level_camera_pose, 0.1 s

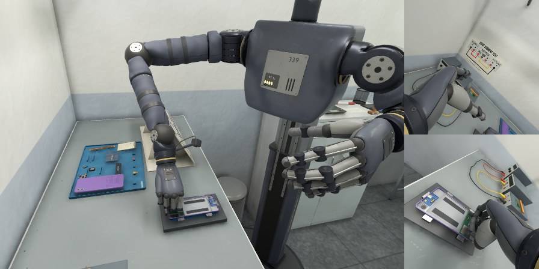R -54 524 545, 0 100 0, 31 0 -95, 0, tips 18 39 105, 20 51 107, 6 43 67, -10 40 59, -21 40 53. L 149 173 318, -88 32 35, 37 1 93, 96, tips 15 12 123, 21 -106 124, 4 -106 125, -13 -107 122, -28 -104 102. Base. Camera 555, 2 45 89, 100 -5 0
R487631386500600500531500405000t500500500i500500500m500500500r500500500l500500500 L537543330412532535537501593096t500500500i500500500m500500500r500500500l500500500 B500500500

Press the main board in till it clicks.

R486630386500600500531500405000t500503499i500498499m500500497r500501498l500501498
